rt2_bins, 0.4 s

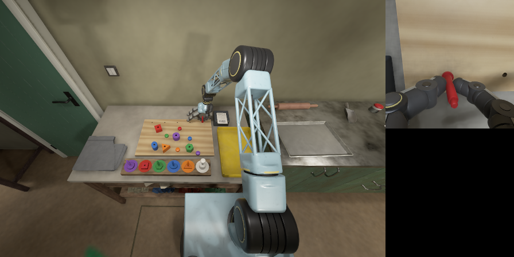R 802 119 58, 0 9 -100, 1 100 9, 6, tips 0 -16 175, 30 117 162, 0 13 177, -30 118 162. Base. Camera 17 203 924, 62 0 -78, 0 -100 0

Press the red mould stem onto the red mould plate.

0 101 155 168 130 129 128 255 128 128 128 128 120 133 128 128 128 128 120 133 128 128 128
